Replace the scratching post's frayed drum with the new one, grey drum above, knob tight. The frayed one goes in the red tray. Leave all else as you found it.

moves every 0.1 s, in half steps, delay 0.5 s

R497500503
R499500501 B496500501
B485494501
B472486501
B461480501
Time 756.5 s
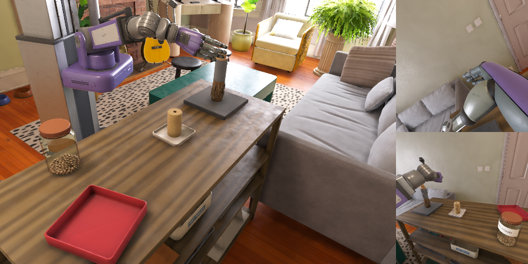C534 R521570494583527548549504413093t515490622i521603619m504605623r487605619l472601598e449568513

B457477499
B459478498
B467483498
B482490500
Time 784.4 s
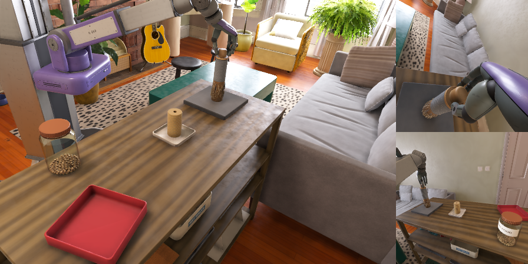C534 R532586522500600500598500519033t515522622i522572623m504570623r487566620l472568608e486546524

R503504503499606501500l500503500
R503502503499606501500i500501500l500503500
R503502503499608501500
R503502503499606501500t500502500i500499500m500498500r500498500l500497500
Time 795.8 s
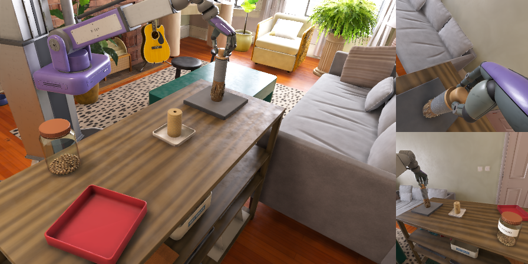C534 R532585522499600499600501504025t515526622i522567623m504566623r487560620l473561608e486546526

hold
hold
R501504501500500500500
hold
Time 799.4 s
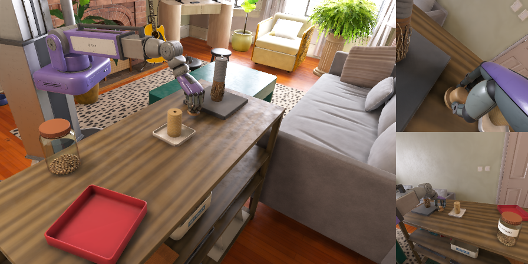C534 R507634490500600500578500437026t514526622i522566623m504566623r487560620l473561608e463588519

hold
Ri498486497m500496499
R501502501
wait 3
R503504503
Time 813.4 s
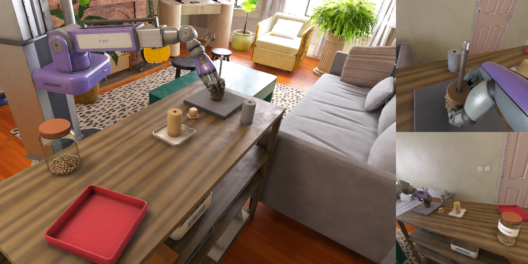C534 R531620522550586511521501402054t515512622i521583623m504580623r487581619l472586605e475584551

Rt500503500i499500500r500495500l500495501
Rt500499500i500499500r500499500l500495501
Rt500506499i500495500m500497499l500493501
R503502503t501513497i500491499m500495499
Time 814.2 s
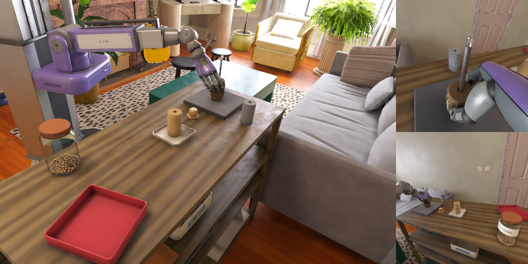C534 R531621522550586511521501402047t515516622i521578623m504578623r487572619l472577607e475584551

R501416501
R503414503i499489499
R503414503
R503416503
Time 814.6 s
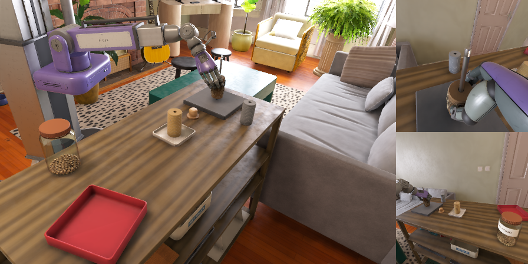C534 R531613522550586511521501402044t515518622i521577623m504577623r487572619l472574608e475578551

R503414503
R501414501
R501416501
R501420499
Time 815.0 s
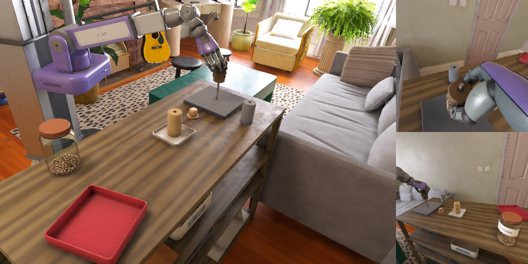C534 R531592522550586511521501402044t515518622i521577623m504577623r487570619l472572608e476562551

R494438483500502500500
R485462464500506500500
R474492440500510500500
R465518421500514500500
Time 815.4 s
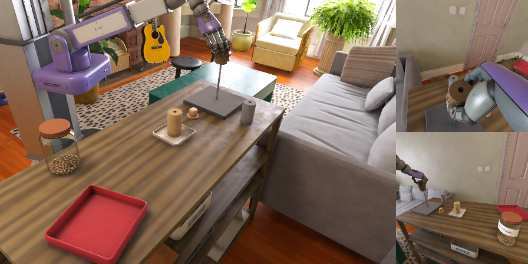C534 R531574522550586511521501402044t515518622i521577623m504577623r487570619l472572608e477545551

R459530410500514500500
R456530407499514499500
R454530405497516500500
R454532405499518501500
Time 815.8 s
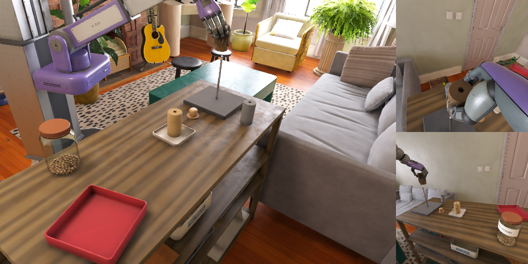C534 R526565511550586509515501401043t515518622i521577623m504577623r487570619l472572608e476537545

R454532405500516500500
R454530405500516500500
R456528407499516501500
R457530405499516501500t500518496m501493499
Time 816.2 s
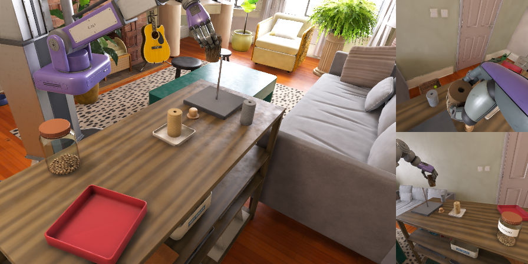C534 R517571493552586504506501400043t515518622i521577623m504577623r487570619l472572608e468542531

R456532404499516501500
R454530405499516501500
R456528407499516501500
R456530404500518500500
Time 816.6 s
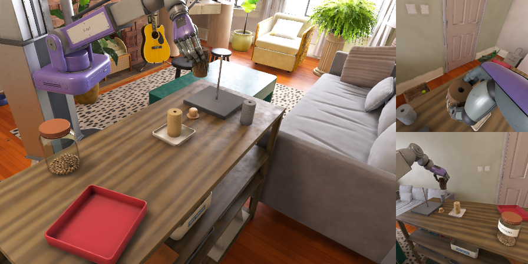C534 R507577472552586498494501400043t515518622i521577623m504577623r487570619l472572608e462547516

R457530405500518500500
R454530405499516501500
R456530407499516501500
R456528407497516500500
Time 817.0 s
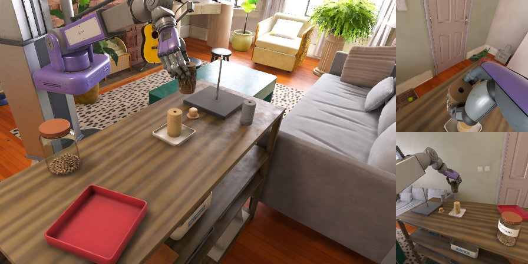C534 R496583450551586492483501401044t514518622i521576623m504577623r487570619l472572608e457552500

R457530405499516501500
R457528405499516501500
R456530404499516501500
R454530405500516500500
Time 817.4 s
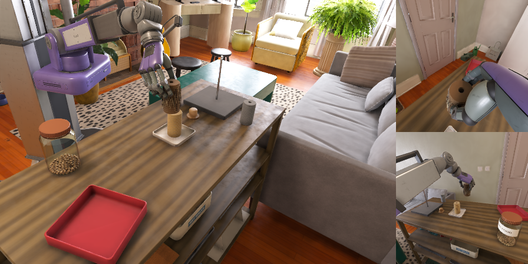C534 R486589429549586486471501404044t514518622i521576623m504577623r487570619l472572608e452556483

R456528407500516500500t503518496
R457528405499516501500
R457528405497516500500
R456530404497516500500
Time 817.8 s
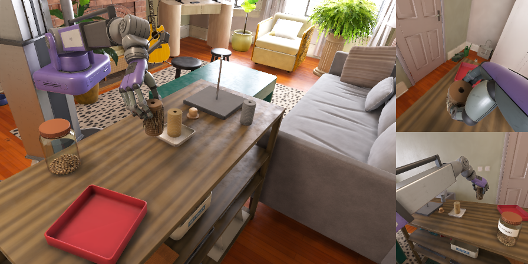C534 R475595407547586480460501408044t514518622i521576623m504577623r487570619l472572608e447561466

R456530404499516501500
R459530410500516500500
R466540425500512500500
R475552447499510501500
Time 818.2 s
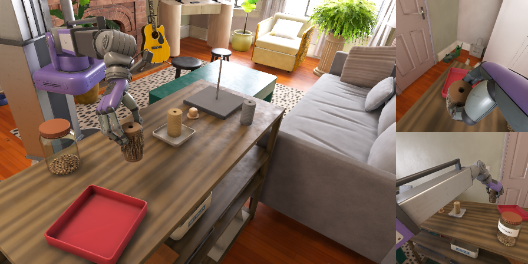C534 R465601386545586475450501414044t515518622i521576623m504577623r487570619l472572608e443565448

R488570472
R498578490
R503562500
R503540503
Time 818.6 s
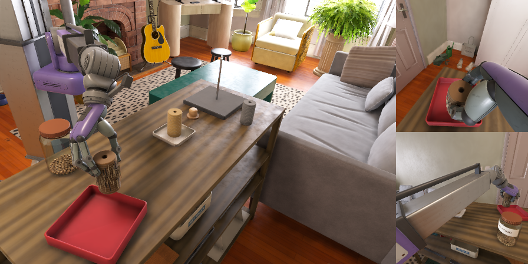C534 R455608366542586471441501419044t515518622i521576623m504577623r487570619l472572608e439571430

R503518503
hold
Rt499518496
hold
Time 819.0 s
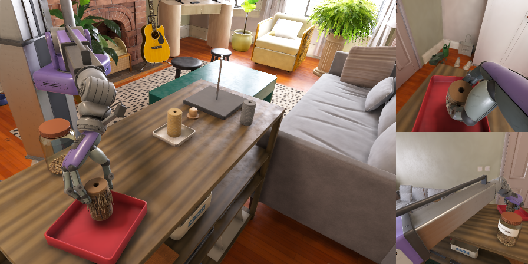C534 R453623362541586469439501421044t515518622i521576623m504577623r487570619l472572608e438583426

Rt499514497i499492499m500495499
R503504503t500505499i500497500m500498500
R503502503t500499500i500501500m500501500
Rr500501500l500501500
Rt500499500i500501500m500501500r500502500l500502500
Ri500501500m500501500l500502500
R501500501t500497500i500503500m500503500r500504500l500504500
R497490506t500493500i500506500m500506500r500509500l500507499
R491474513t499492500i500509500m500509500r500514500l500511498
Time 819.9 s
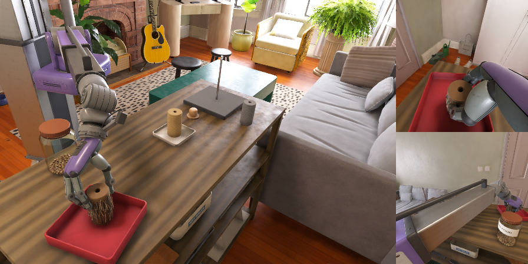C534 R453625362541586469439500421047t516516622i522578623m504578623r487571619l472573608e438585427

R482456525i499506500r500512500l500512497
R483446539500498500500t499498500l500508498
R499458559500494500500m500501500
R520476579500490500500
R532492592500488500500
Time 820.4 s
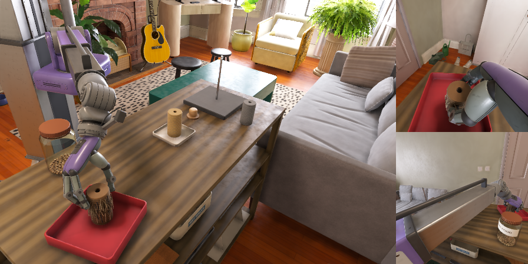C534 R452622363541586469439501421059t516510622i522584623m504584623r487580620l472581607e437582428

R538496601500486500500
R540498603500486500500
R542498605500486500500
R542498602501486501500
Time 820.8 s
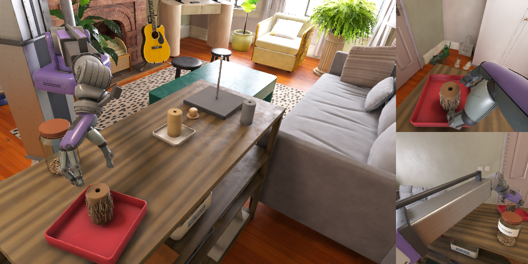C534 R451613375542586471442501418065t515507622i521587623m504588623r487587619l472589604e434575439

R542498602501486501500
R542498605500486500500
R542498605500484500500
R542500605500484500500
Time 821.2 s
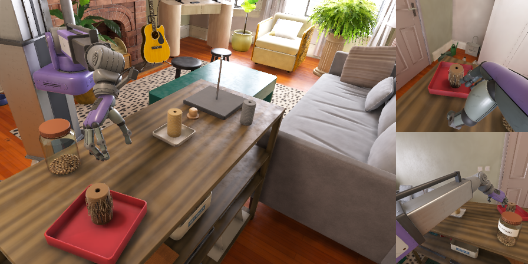C534 R459611398545585474450500413065t515507622i521587623m504588623r487587619l472589604e437575460

R542500605500486500500
R542500605501486501500
R542498602503486500500
R540498598501486499500
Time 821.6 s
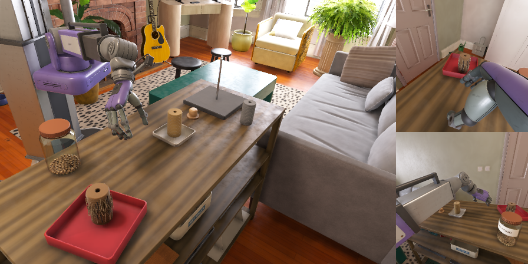C534 R469610423548586480461499408065t515507622i521587623m504588623r487587619l472589604e439575480

R536500588500486500500
R526502566501490501500
R518502542503494500500
R512502519
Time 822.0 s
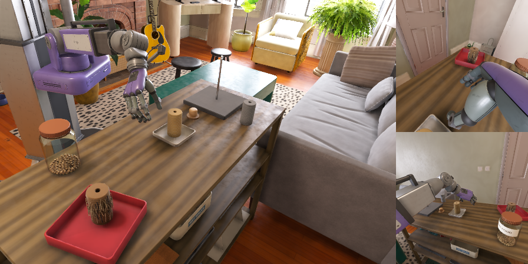C534 R476609443549586484470500405065t515507622i521587623m504588623r487587619l472589604e442575498

hold
hold
hold
R506512500
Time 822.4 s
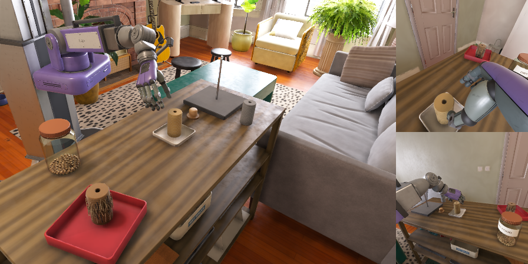C534 R482609458550586488477500403065t515507622i521587623m504588623r487587619l472589604e443575510

R513524498499500501500
R521542495
R528556493t500501500i500499500m500498500r500498500l500499500
R527556492t500505500i500496500m500495500r500495500l500496501
R522546494i500496500l500497501
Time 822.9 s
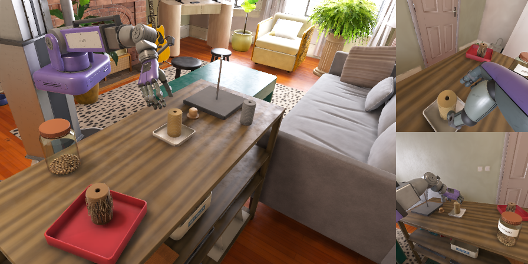C534 R482609458551586488477500403065t515507622i521587623m504588623r487587619l472589604e444575510

R518532498t500504500i500496500m500495500r500495500l501500500
R514524499i500496500m500495500r500495500l500499500
Rt500502500i500496500m500495500r500495500l500498501
Rt500502500i500496500m500495500r500495500l500499500
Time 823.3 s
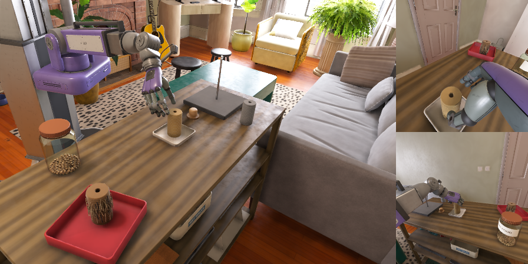C534 R487618457550586488477500403063t515508622i521586623m504587623r487586619l472588605e448583508

Rt500503500i500496500m500494500r500495500
Rt500503500i500496500m500495500r500495500l500497501
Rt500501500i500495500m500499500r500495500l500496501
Rt500499500i500497500r500495500l500495501
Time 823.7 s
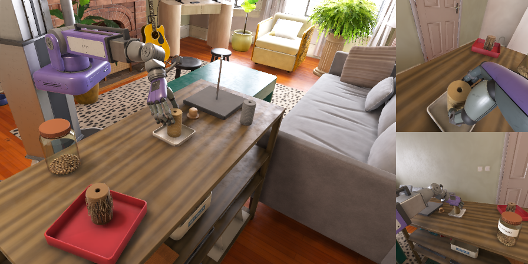C534 R490624456550586488477500403052t515513622i521581623m504580623r487580620l472586605e450587507

Rt500507499i500497500m500497499r500497500l500494501
Rt501515497i500494499m500495498l500492501
Rt501520496i500491499m500493499l500492501
R503490503m500494499
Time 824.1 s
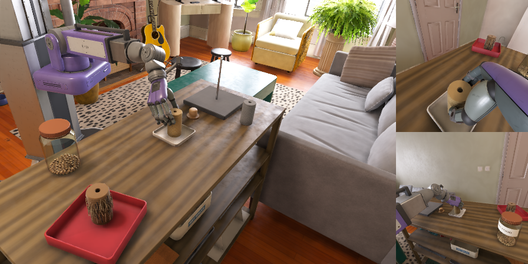C534 R490624456550586488477500403046t515515622i521577623m504575623r487574620l472583606e450587507

R503474503i500489499m500492499r500499500l500497500
R507450507500498500500t501518496
R512430517500496500500r500499500l500499500
R524426536500494500500
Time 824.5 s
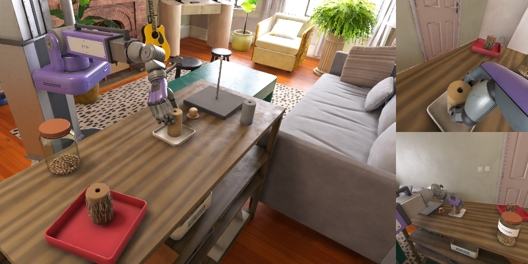C534 R490624456550586488477500403044t515516622i521576623m504575623r487570620l472575607e450587507

R536434555500490500500
R545440566500486500500
R548444572500486500500
R549446573500486500500
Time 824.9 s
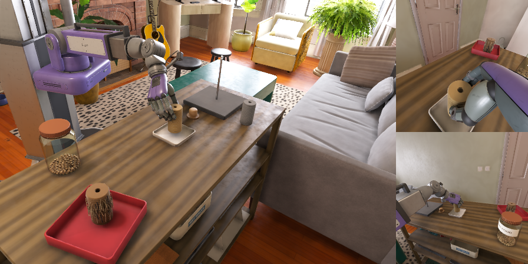C534 R491614457550586489478500402043t515516622i521575623m504575623r487569620l472571608e451578508

R549446573500486500500
R549446573500484500500
R549446576500484500500
R549446573500486500500
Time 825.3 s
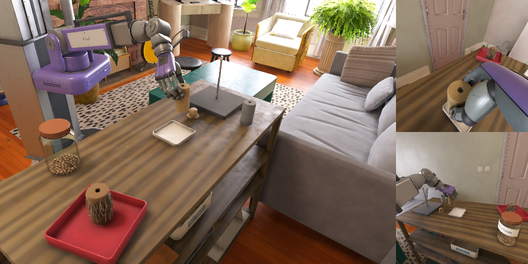C534 R498601469551586492485500401043t515516622i521575623m504575623r487569620l472570608e456567518

R549446573500486500500
R549446573501484499500
R549446573501484499500
R548446575501486501500
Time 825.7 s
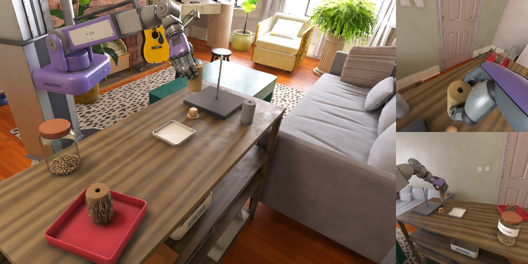C534 R508588485551586497496499400043t515516622i521575623m504575624r487569619l472570608e462556528

R549446573500486500500
R545452566501486499500
R540462559501488499500
R531492546500492500500
